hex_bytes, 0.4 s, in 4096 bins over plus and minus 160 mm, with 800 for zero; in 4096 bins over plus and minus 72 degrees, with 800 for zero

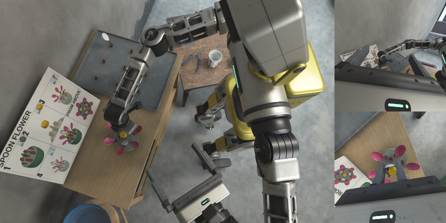R -164 959 230, 3 100 3, 79 0 -61, 27. L 17 535 52, -53 16 83, 84 19 50, 110. Base. Camera 1113, 0 96 30, 100 0 0

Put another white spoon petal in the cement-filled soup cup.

7FC8048408057FE801FEE800800800800800800000800800800
